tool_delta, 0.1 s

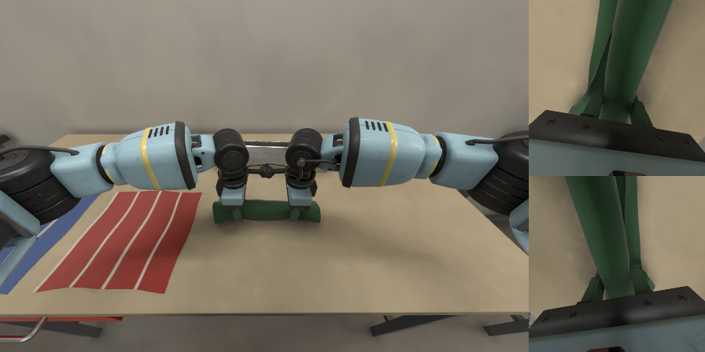R 81 417 302, -1 100 0, 1 0 100, 40. L -72 419 303, 0 100 0, -1 0 -100, 40. Base. Head 0 43. Camera 1286, 0 68 73, 100 0 0

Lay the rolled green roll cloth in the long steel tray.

R500501496501499499490 L500499495500500500491 E500501
